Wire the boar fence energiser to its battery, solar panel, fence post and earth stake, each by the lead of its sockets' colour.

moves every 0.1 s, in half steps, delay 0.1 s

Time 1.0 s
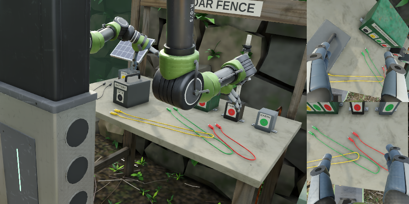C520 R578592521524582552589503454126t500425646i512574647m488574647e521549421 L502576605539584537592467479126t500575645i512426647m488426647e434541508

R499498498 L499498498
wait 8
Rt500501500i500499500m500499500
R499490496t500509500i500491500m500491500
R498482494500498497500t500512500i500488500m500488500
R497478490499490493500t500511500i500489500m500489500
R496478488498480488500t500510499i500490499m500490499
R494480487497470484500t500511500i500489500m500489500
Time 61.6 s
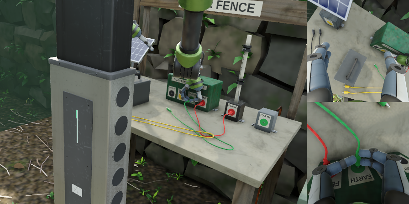C520 R559625607488598518417480552004t500489626i512510630m488510630e539557521 L487564629530582549594483470126t500575645i512426647m488426647e439569536

R505498506t500514492i500487492m500487493
R506498508t500519486i500482488m500483489
R509496511498500501500m500482489
R510498510
R510496512i500481488
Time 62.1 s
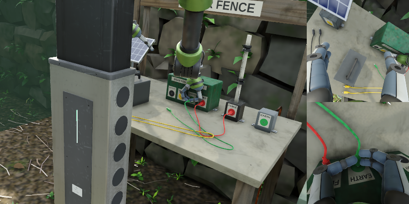C520 R560625607487598517417480552002t500490625i512510630m488510630e539556522 L487564629530582549594483470126t500575645i512426647m488426647e439569536

R511496514
R513496515500500500500
R515496519
hold
hold
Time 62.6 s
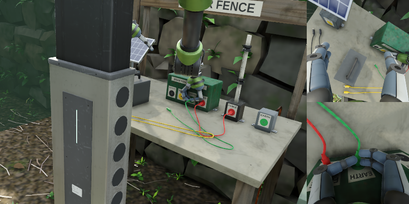C520 R561625609487598517417480552002t500490625i512510631m488510630e540555524 L487564629530582549594483470126t500575645i512426647m488426647e439569536

hold
hold
hold
R505496503t500516488i500482488m500483489
R502496499t500513492i500485491m500485492
R499496496t500510495i500488493m500488494
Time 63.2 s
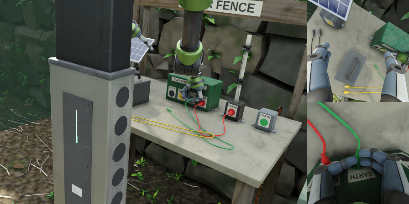C520 R561625609487598517417480552002t500490625i512510631m488510630e540555524 L487564629530582549594483470126t500575645i512426647m488426647e439569536

R498496494t500507497i500490494m500491495
Rt500504499i500493496m500494496
Rt500501501i500495498m500496498
Rt500500501i500497498m500497498
Rm500497499
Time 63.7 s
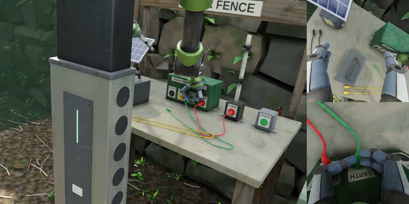C520 R561624608487598517417480552005t500488627i512510631m488510631e540556523 L487564629530582549594483470126t500575645i512426647m488426647e439569536

hold
Rt500501500
Rt500500501i500498498m500498498
Rt500496501i500503499m500503499
Rt500492502i500508500m500508500
Rt500491501i500510500m500509500
Rt500493501m500508500
Rm500504500
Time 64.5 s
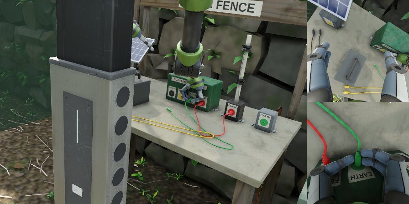C520 R561625608487598517417480552020t500480629i512518631m488518630e540556523 L487564629530582549594483470126t500575645i512426647m488426647e439569536

Rt500499500
hold
R499492496
R498482494
R496474488502496499500
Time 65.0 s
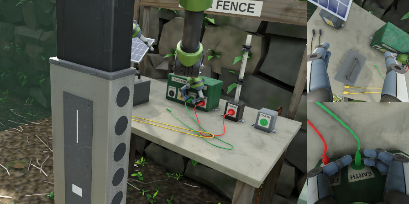C520 R560624608487598517417480552025t500478629i512521631m488520630e539556522 L487564629530582549594483470126t500575645i512426647m488426647e439569536

R491466486500488497500
R486462480500480497500
R482462478501472494500
R478464479501468494500
R475468479499464493500
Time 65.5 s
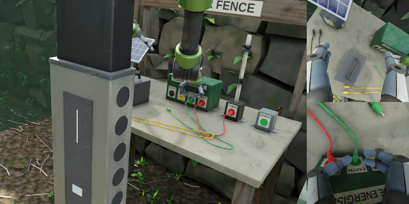C520 R558617605487598516411482542025t500478629i512521631m488520630e538558518 L487564629530582549594483470126t500575645i512426647m488426647e439569536

R472472479499462493500
R471476477499460493500
R472480479502460493500
R469484478502460493500
R468488480502458493500
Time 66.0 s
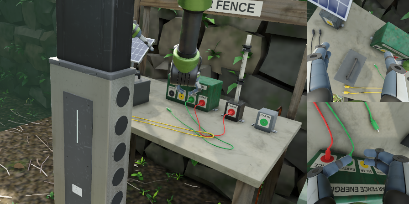C520 R553612601488598513402486516025t500478629i512521631m488520630e535562512 L487564629530582549594483470126t500575645i512426647m488426647e439569536

R468490480501458492500
R469492481501458492500
R469496481499460493500
R469498481499460493500
R468502480501460494500
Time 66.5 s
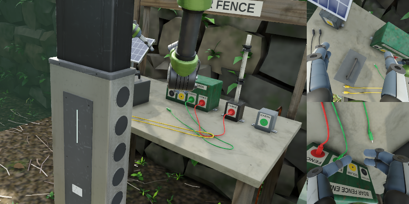C520 R546611598490599510401492488025t500478629i512521631m488520630e533564505 L487564629530582549594483470126t500575645i512426647m488426647e439569536

R469504481502460493500
R468510483502460493500
R469512484502460493500
R470518483499460493500
R472522484501462494500
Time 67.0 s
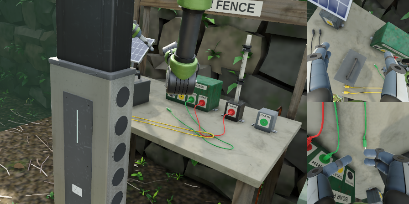C520 R539613594493599508409497458025t500478629i512521631m488520630e531566496 L487564629530582549594483470126t500575645i512426647m488426647e439569536

R472528484501464494500
R476532486502470496500
R480536488502480496500
R487538490500488497500
R492534494
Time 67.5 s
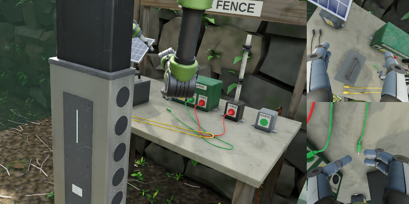C520 R535620592495600507419500441025t500478629i512521631m488520630e531567492 L487564629530582549594483470126t500575645i512426647m488426647e439569536

R496526495
hold
hold
hold
hold
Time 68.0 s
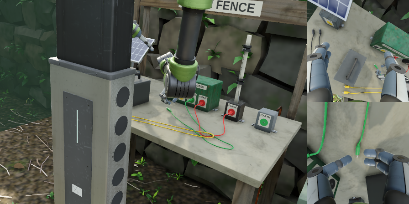C520 R534623591495600506420500441025t500478629i512521631m488520630e531567491 L487564629530582549594483470126t500575645i512426647m488426647e439569536

R499514498503512500500
R499528498503522500500
R497542500501530502500
R497546500501528502500
R499544498500520500500
R499538498
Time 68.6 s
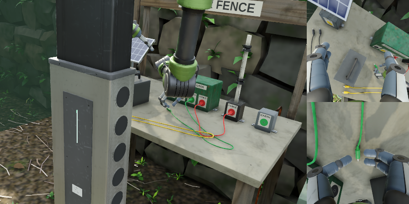C520 R534630592496600508412500453025t500478629i512521631m488520630e530567493 L487564629530582549594483470126t500575645i512426647m488426647e439569536

R500530497
R500524497
hold
hold
hold
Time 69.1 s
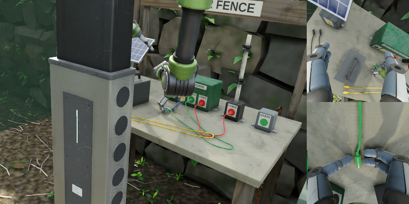C520 R534634592497600508410501456025t500479628i512521630m488520630e530567494 L487564629530582549594483470126t500575645i512426647m488426647e439569536

Rt500499501
Rt500499502i500500501
hold
Rt500503501i500496501m500495500
Rt500504501
Ri500496501m500495500
Rt500504501i500496501m500495500
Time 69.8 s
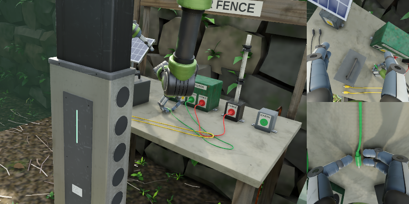C520 R534634592497600508410501456020t500481628i512518630m488517630e530567495 L487564629530582549594483470126t500575645i512426647m488426647e439569536

Rt500504501i500496501m500495500
Ri500496500m500495500
Rt500504501i500496500m500495500
Rt500499501i500496501m500499500
Ri500496501m500501500
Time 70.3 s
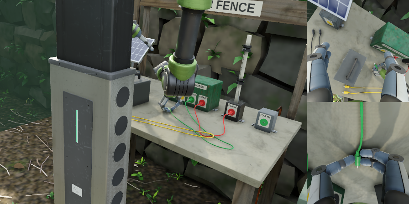C520 R534634592497600508410501456008t500486628i512512630m488511631e530567495 L487564629530582549594483470126t500575645i512426647m488426647e439569536

Rt500500501i500501500m500498499
Rt500503499i500500499m500496498
Rt500506497i500498498m500494497
Rt500507497i500496498
R499506496t500505498
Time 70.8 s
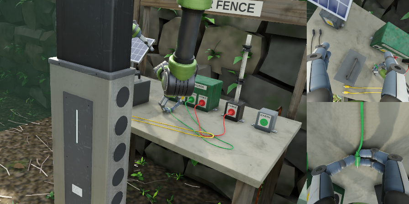C520 R534635592497600508410501456007t500486628i512511629m488510630e530567495 L487564629530582549594483470126t500575645i512426647m488426647e439569536

hold
hold
R502494493t500508496i500494498m500492496
R507484489501502502500t500509495i500493497m500491496
R520472484501506504500t500510495
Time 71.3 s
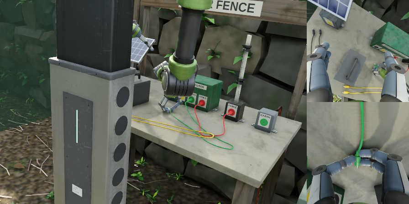C520 R534634591496600508410500456005t500488627i512510629m488510630e530567494 L487565629530582549594483470126t500575645i512426647m488426647e439569536

R532460476502512509500i500493496m500491495
R551458464502520512500
R567458453501526514500
R583462443501530517500
R592466438502530519500
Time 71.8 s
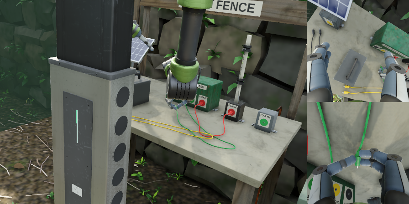C520 R545626585489599510405493469005t500488627i512510629m488510631e532568487 L487564629530582549594483470126t500575645i512426647m488426647e439569536

R599472432502532519500
R604476428502532519500
R608478427502534519500
R613482426502534519500
R615484426502534519500
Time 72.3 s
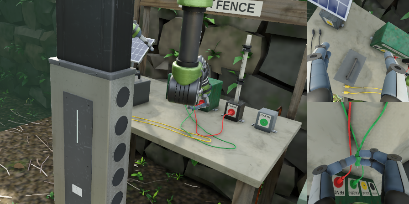C520 R563622572479597515402481488005t500488627i512510629m488510631e533569480 L487564629530582549594483470126t500575645i512426647m488426647e439569536

R616488424502534519500
R617490425501534520500
R618492427501534520500
R620494428502534519500
R620496428502534519500
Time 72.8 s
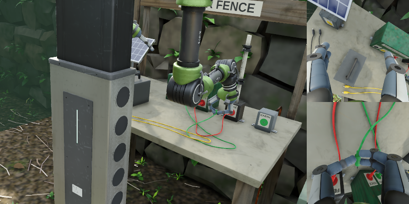C520 R589620557469592523407466513005t500488627i512510629m488510631e535569480 L487564629530582549594483470126t500575645i512426647m488426647e439569536

R619498431501534517500
R619500434501534517500
R616504439501532517500
R612506445501532517500
R607510451501530517500
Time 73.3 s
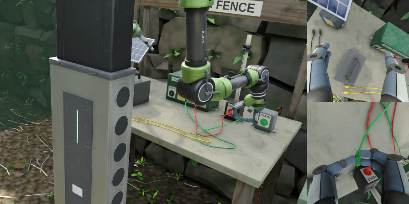C520 R613620545464587533418453533005t500488627i512510629m488510631e547567485 L487564629530582549594483470126t500575645i512426647m488426647e439569536

R599514460500528516500
R583516476500520510500
R566518490499514506500
R545516502
R528514508
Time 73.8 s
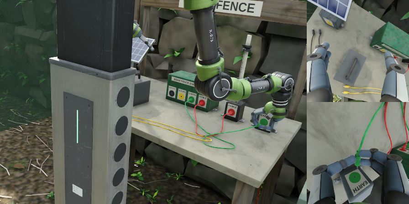C520 R630624540462584538427447544005t500488627i512510629m488510631e560563489 L487564629530582549594483470126t500575645i512426647m488426647e439569536

R515508509
hold
hold
hold
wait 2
R497498500
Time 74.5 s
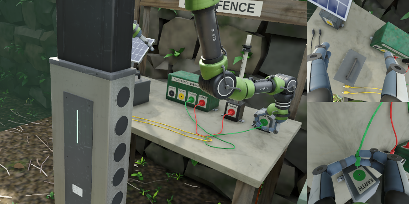C520 R632625541462584538427448544005t500488627i512510629m488510631e562563490 L487564629530582549594483470126t500575645i512426647m488426647e439569536

hold
hold
R498498501
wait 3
R504498507500498500500
R508496516502494499500
R513496523502492499500
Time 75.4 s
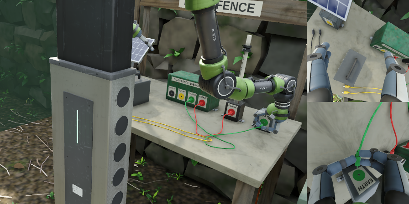C520 R632625542462584538427448544005t500488627i512510629m488510631e563562491 L487564629530582549594483470126t500575645i512426647m488426647e439569536

R513496523502492499500
R511496520500494500500
R507498515
R507498512
R507498512
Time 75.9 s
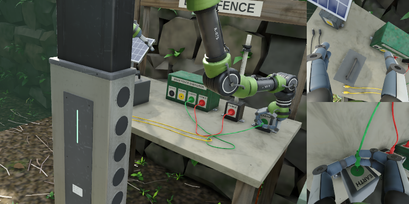C520 R635625546460584536425447540005t500488627i512510629m488510631e567560494 L487564629530582549594483470126t500575645i512426647m488426647e439569536

R510496512
R510498512
hold
hold
hold
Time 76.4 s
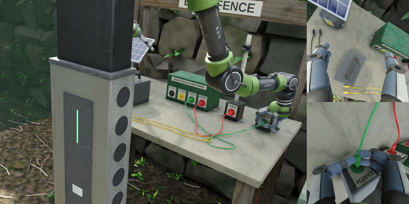C520 R636625548460584536425447540005t500488627i512510629m488510631e569559495 L487564629530582549594483470126t500575645i512426647m488426647e439569536

R503498503
hold
hold
R504498505t500515490i500488493m500486492
R506496508t500520485i500483490m500481488
R508498509498500501500t500520484i500483489m500481487
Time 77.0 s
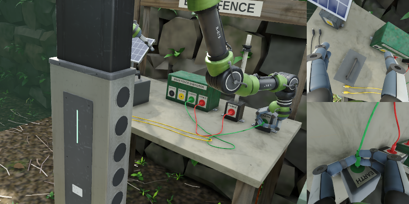C520 R637625549461584536425448540004t500489627i512510630m488510631e570559496 L487564629530582549594483470126t500575645i512426647m488426647e439569536

R509496511i500482489
R510496512498498501500t500518486m500480487
R511494514
R513494515
R514494517
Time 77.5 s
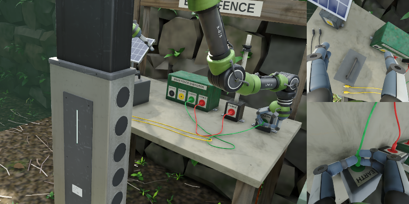C520 R637625550459584535425447540003t500491625i512511630m488511631e572557497 L487564628530582549594483470126t500575645i512426647m488426647e439569536

R511496514
hold
R509496511502502496500
hold
hold
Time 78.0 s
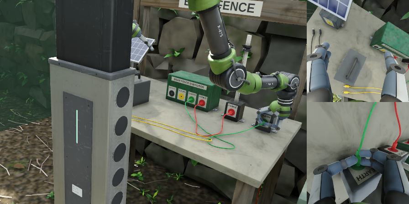C520 R638625550460584535425447541003t500491625i512511630m488511631e572557497 L487564628530582549594483470126t500575645i512426647m488426647e439569536

hold
R504496505t500516488i500483489m500481488
R499494498t500514491i500486491m500483490
R497496497t500511494i500488493m500486492
R496496495500498500500t500507497i500491495m500489494
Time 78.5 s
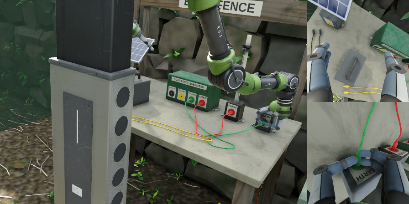C520 R638625550461585536425448541003t500491625i512511630m488511631e571558497 L487564629530582549594483470126t500575645i512426647m488426647e439569536

Rt500504499i500494497m500492496
Rt500502501i500496498m500494497
Rt500500502i500498499m500496498
Rt500501501
R496500498
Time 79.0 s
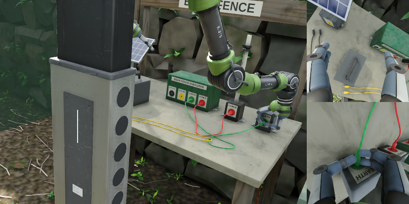C520 R638624550460585536425448540005t500488628i512511631m488510632e571558497 L487564629530582549594483470126t500575645i512426647m488426647e439569536

hold
hold
hold
hold
hold
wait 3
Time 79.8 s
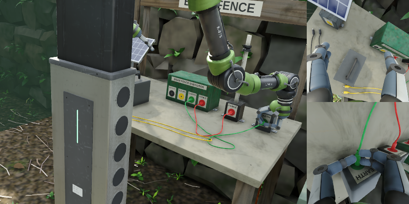C520 R638624550460585535425448540005t500488628i512511631m488510632e571558496 L487564629530582549594483470126t500575645i512426647m488426647e439569536

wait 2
Rt500501500i500499500m500498499 Lt500491500i500509500m500509500
Rt500500499i500500501m500499500 Lt500488500i500512500m500512500
Rt500498500i500502500m500502500 Lt500489500i500511500m500511500
Rt500497500i500503500m500503500 Lt500489500i500511500m500511500
Rt500496501i500504500m500504500 Lt500489500i500511500m500511500
